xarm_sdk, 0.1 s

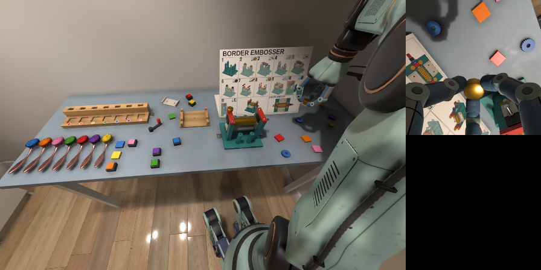R 333 -326 180, -1 -1 -100, -25 97 0, 19, tips 0 -17 146, 16 9 146, -15 8 146. Base. Camera 76 185 507, 57 -20 -80, -34 -94 0
arm.set_servo_cartesian([332.6, -326.2, 179.5, -179.8, -0.4, -165.7])
arm.set_gripper_position(115)
arm.move_thumb(0.0, -17.3, 145.8)
arm.move_index(16.1, 8.6, 146.1)
arm.move_middle(-15.1, 8.1, 146.1)
base.move(0.0, 0.0, 0.0)

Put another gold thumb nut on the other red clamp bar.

arm.set_servo_cartesian([334.2, -271.5, 179.5, -179.8, -0.4, -155.7])
arm.set_gripper_position(27)
arm.move_thumb(0.0, -5.3, 139.8)
arm.move_index(0.0, 0.2, 137.2)
arm.move_middle(0.9, 1.1, 138.1)
base.move(0.1, 0.2, 0.0)
